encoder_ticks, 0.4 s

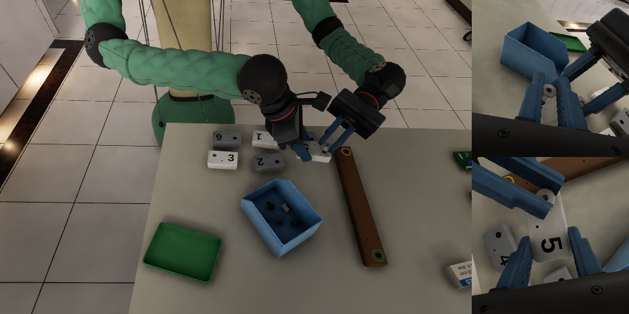R joints 59 -3 -50 66 -123 76 -25, 922 280 88, 15 55 -82, 97 -26 0, 41. L joints 32 36 -15 88 -89 54 -38, 938 321 119, 59 -76 -27, -75 -64 18, 16. Torso joints 693. Camera 1284 54 569, -59 11 -80, 13 99 4
2723,2015,1479,2798,649,2916,1758,41,2408,2453,1878,3054,1039,2661,1614,16,693

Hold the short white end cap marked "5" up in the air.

2723,2015,1479,2797,649,2916,1757,31,2405,2450,1882,3051,1046,2660,1609,0,693
